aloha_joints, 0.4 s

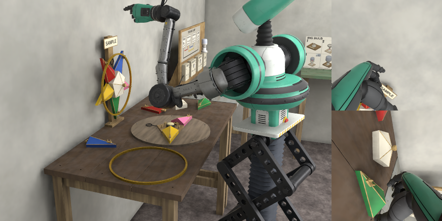R joints 34 47 -34 77 15 -47 -2, 616 -462 51, 19 -62 -76, 96 29 0, 52, tips 15 1 125, 15 92 125, 6 43 74, -10 40 66, -22 39 60. L joints 64 18 -12 120 12 -88 100, 555 158 610, 77 -63 -13, -64 -76 -10, 72, tips 15 12 123, 15 -106 124, 6 -44 74, -10 -40 66, -21 -39 60. Torso joints 297. Base. Camera -601 1357 720, 61 -73 -33, -77 -64 0
[1.116, 0.310, -0.210, 2.093, 0.209, -1.538, 1.738, 0.75, 0.015, 0.012, 0.123, 0.015, -0.106, 0.124, 0.006, -0.044, 0.074, -0.010, -0.040, 0.066, -0.021, -0.039, 0.060, 0.599, 0.825, -0.586, 1.343, 0.255, -0.812, -0.039, 0.54, 0.015, 0.001, 0.125, 0.015, 0.092, 0.125, 0.006, 0.043, 0.074, -0.010, 0.040, 0.066, -0.022, 0.039, 0.060, 0.297, 0.000, 0.000, 0.000]

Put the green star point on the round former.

[1.116, 0.310, -0.210, 2.093, 0.209, -1.538, 1.738, 0.75, 0.015, 0.012, 0.123, 0.016, -0.106, 0.124, 0.006, -0.044, 0.074, -0.010, -0.040, 0.066, -0.021, -0.039, 0.060, 0.599, 0.815, -0.589, 1.328, 0.247, -0.801, -0.037, 0.51, 0.015, 0.003, 0.125, 0.015, 0.091, 0.125, 0.005, 0.043, 0.074, -0.010, 0.040, 0.065, -0.021, 0.039, 0.060, 0.297, 0.000, 0.000, 0.000]
